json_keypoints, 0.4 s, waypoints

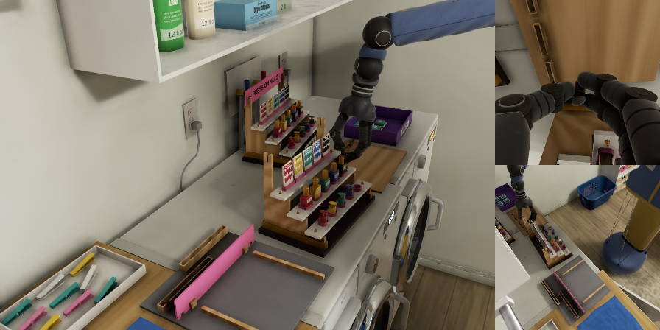R 874 -420 87, 11 20 -97, -98 15 -8, 6, tips 0 -15 177, 15 9 177, -15 17 179. Camera 431 815 720, 48 -75 -46, -85 -53 -4
{"arm": {"points": [860.4, -444.3, 204.0, 886.7, -422.3, 88.3, 861.2, -418.4, 86.2], "thumb": [0.0, -15.1, 176.7], "index": [15.2, 9.4, 177.3], "middle": [-15.2, 17.2, 178.6]}}

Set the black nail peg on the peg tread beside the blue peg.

{"arm": {"points": [778.0, -365.8, 256.6, 808.2, -353.6, 140.6, 791.5, -342.6, 139.2], "thumb": [0.0, -12.2, 175.8], "index": [15.2, 9.5, 177.3], "middle": [-15.2, 12.8, 177.3]}}
